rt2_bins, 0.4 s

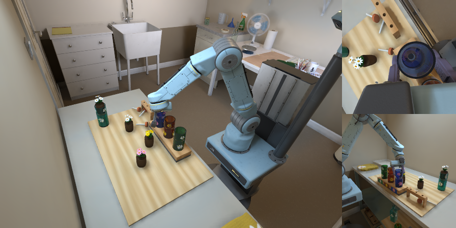R 424 -295 153, -23 -58 -78, -93 37 -1, 57. Base. Camera 790 405 762, -44 -65 -62, -85 52 6

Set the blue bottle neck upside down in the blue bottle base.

0 129 128 121 128 128 128 68 128 128 128
